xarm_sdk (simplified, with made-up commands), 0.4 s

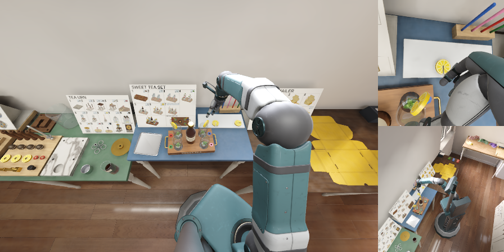R 408 453 197, -58 -1 -81, 81 6 -58, 42, tips 15 7 124, 15 86 125, 6 44 74. Base. Head 44 57. Camera -10 222 792, 38 38 -84, 70 -71 0
arm.set_servo_cartesian([408.1, 453.4, 197.5, -144.4, -1.4, 93.3])
arm.set_gripper_position(376)
arm.move_thumb(14.8, 7.4, 123.9)
arm.move_index(14.8, 86.2, 125.3)
arm.move_middle(6.2, 43.5, 74.0)
base.move(0.0, 0.0, 0.0)
head.move(44.4, 57.5)

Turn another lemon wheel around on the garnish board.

arm.set_servo_cartesian([446.1, 449.7, 169.8, -158.7, -7.7, 111.7])
arm.set_gripper_position(375)
arm.move_thumb(14.7, 7.1, 123.9)
arm.move_index(14.9, 86.1, 125.3)
arm.move_middle(6.3, 43.6, 73.6)
